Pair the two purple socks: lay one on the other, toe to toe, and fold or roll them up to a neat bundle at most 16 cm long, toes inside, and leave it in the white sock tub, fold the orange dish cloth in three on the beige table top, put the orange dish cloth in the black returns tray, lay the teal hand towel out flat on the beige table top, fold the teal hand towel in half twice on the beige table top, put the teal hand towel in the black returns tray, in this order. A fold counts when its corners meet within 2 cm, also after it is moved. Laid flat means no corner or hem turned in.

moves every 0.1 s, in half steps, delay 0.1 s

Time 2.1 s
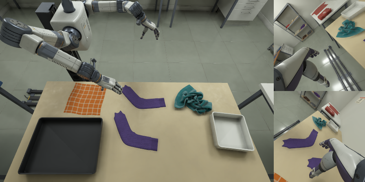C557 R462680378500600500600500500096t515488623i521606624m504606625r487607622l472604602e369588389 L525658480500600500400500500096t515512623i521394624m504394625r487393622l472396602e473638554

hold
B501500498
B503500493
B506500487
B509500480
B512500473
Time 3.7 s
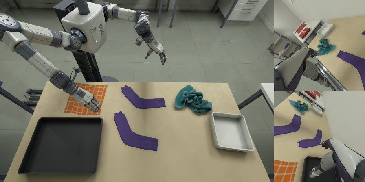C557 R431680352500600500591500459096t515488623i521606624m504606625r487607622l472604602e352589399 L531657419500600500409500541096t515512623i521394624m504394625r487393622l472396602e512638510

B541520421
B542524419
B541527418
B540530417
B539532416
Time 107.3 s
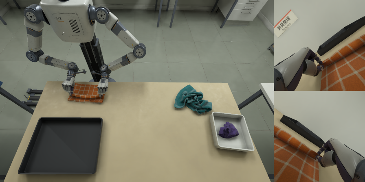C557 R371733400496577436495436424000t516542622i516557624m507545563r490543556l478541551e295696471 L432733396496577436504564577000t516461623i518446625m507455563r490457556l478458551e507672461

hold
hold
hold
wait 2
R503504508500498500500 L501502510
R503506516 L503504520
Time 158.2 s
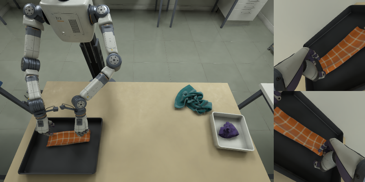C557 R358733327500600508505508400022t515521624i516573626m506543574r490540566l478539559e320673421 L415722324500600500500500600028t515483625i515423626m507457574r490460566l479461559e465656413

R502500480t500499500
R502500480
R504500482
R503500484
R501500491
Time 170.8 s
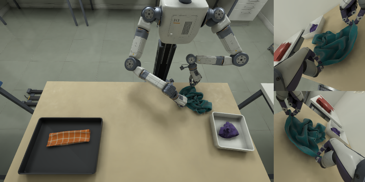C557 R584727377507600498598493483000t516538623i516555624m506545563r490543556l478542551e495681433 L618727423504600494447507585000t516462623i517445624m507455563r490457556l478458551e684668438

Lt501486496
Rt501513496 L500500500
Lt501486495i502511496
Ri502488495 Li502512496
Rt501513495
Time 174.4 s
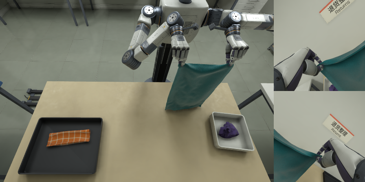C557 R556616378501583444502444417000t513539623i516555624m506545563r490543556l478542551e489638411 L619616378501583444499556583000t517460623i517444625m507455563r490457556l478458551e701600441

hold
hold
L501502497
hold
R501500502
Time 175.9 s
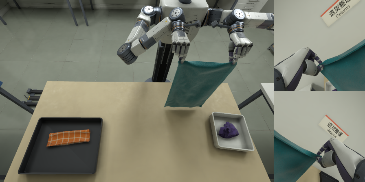C557 R555614378500582442500442418000t513539623i516555624m506545563r490543556l478542551e488635411 L619614378500582443500557582000t517460623i517444625m507455563r490457556l478458551e701600442

hold
hold
hold
hold
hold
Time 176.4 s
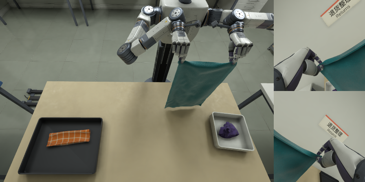C557 R555614378500582442500442418000t513539623i516555624m506545563r490543556l478542551e488635411 L619614378500582443500557582000t517460623i517444625m507455563r490457556l478458551e701600442

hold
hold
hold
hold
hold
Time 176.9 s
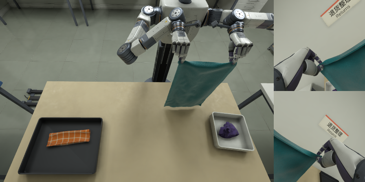C557 R555614378500582442500442418000t513539623i516555624m506545563r490543556l478542551e488635411 L619614377500582443500557582000t517460623i517444625m507455563r490457556l478458551e701600442

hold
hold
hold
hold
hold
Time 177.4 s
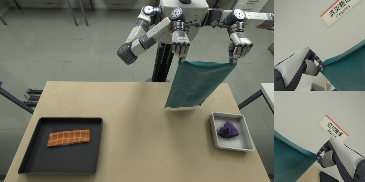C557 R555614378500582442500442418000t513539623i516555624m506545563r490543556l478542551e488635411 L619614377500582443500557582000t517460623i517444625m507455563r490457556l478458551e701600442

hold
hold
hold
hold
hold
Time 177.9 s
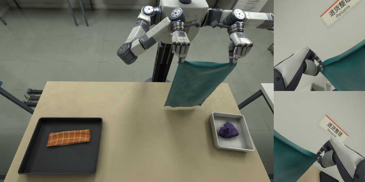C557 R555614378500582442500442418000t513539623i516555624m506545563r490543556l478542551e488635411 L619615377500582443500557582000t517460623i517444625m507455563r490457556l478458551e701600442

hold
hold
R493502462498500501500 L493502462496500499500
R488506422494500500500 L488504422494500500500
R483510396491500499500 L483510396492500501500e474510461
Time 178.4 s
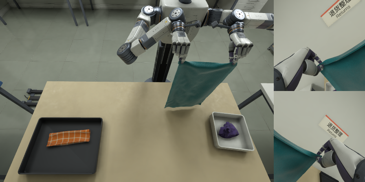C557 R555614375500581442500442419000t513539623i516555624m506545563r490543556l478542551e487636411 L619614375500581442500558581000t517460623i517444625m507455563r490457556l478458551e700601440

R480510388491500499500 L483510390492500501500e468510458
R483508390489500500500 L483508390489500500500e466510457
R483506391489500500500 L484508393489500500500e461514454
R484506393489500500500 L484508393489500500500e459516455
R483508390489500500500 L485508389490500501500e454518454
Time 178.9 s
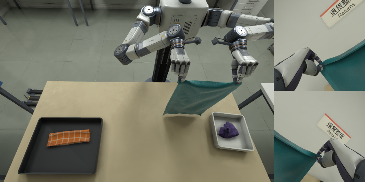C557 R550616344499577436500436423000t513539623i516555624m506545563r490543556l478542551e483640415 L614617344500576435500565576000t517460623i517444625m507455563r490457556l478458551e689604426

R483510390489500500500 L483508390490500501500e453516457
R483508390487500500500 L483508390489500500500e449514458
R483506390487498500500 L483506390487500500500e442516457
R483506390489498500500 L483506391487500500500e439518458
R483506390489500500500 L483506391490500501500e430518457
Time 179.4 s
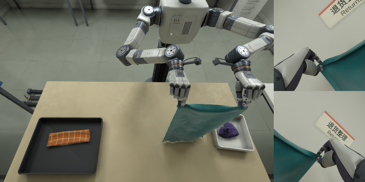C557 R545619315499571429500429429000t513539623i516555624m506545563r490543556l478542551e488640412 L609619315500571429500571571000t517460623i518443625m507455563r490457556l478458551e675608415

R485510395489500500500 L482510394490500501500e424520459
R486518416491500499500 L484518417492500501500
R487526450 L487528450
R492534507500500500500 L492536507500500500500
R497540558506500500500e459532523 L497540558506500500500
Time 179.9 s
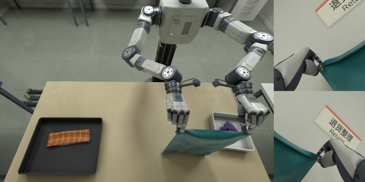C557 R541624294500567426500426433000t513539623i516555624m506545563r490543556l478542551e494641410 L605624294500567426500574567000t517460623i518443625m507455563r490457556l478458551e662614409

R500540585508500499500e447532529 L500540585509500501500
R501542587510500499500 L501542587511500500500
R499548583513500500500 L501548582513500500500e543506521
R499552577515500501500 L500552578513500500500e536504519
R499558577515500501500 L500558578515500499500e537508521
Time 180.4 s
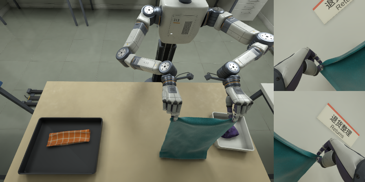C557 R541634313500572431500431428000t513539623i516555624m506545563r490543556l478542551e484648416 L605634313500572431500569572000t517460623i518443625m507455563r490457556l478458551e673616413

R502564578517500500500 L500562578517500500500e532512519
R502566578519500500500 L502566578519500500500e524514515
R500564572519500500500 L501566570519500500500e524514515
R499544545513500500500 L500544542515500499500
L499516515
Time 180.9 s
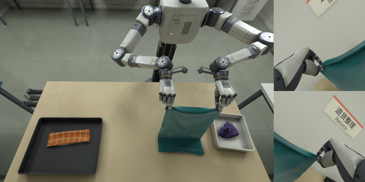C557 R541651334500581442500442419000t513539623i516555624m506545563r490543556l478542551e475655425 L605651333500581442500558581000t517460623i518444625m507455563r490457556l478458551e681619418

hold
hold
hold
hold
hold
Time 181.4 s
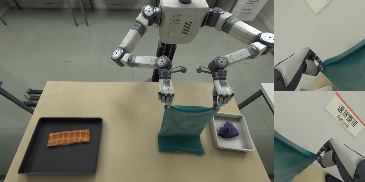C557 R541653336500583444500444417000t513539623i516555624m506545563r490543556l478542551e475656425 L605653335500583444500556583000t517460623i518444625m507455563r490457556l478458551e681619418

L498498501
hold
hold
hold
hold
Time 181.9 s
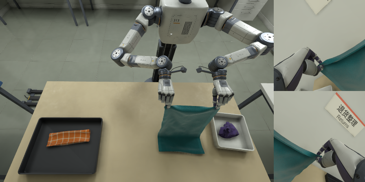C557 R541653336500583444500444417000t513539623i516555624m506545563r490543556l478542551e475656425 L605653335500583444500556583000t517460623i518444625m507455563r490457556l478458551e681619418

hold
R500530530509500501500 L500528530506500500500
R500558561517500500500 L500558561515500501500
R501570576519500500500 L501572576519500500500
R501570576519500500500 L501570576519500500500e514516510
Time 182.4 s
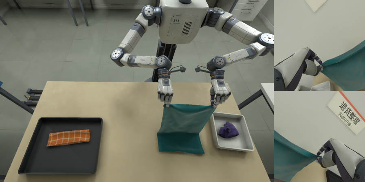C557 R541661344500587450500450413000t513539623i516555624m506545563r490543556l478542551e472660430 L605661344500587450500550587000t517460623i518444625m507455563r490457556l478458551e683623419

R500572574519500500500e480520533 L500572574521500499500
R500572572521500499500e480516533 L502572571521500499500
R497570571520500502500e482516534 L500570572519500500500
R500574574520500502500e485524535 L500574574519500500500
R500570574517500500500t503513495e485522535 L500570574517500500500
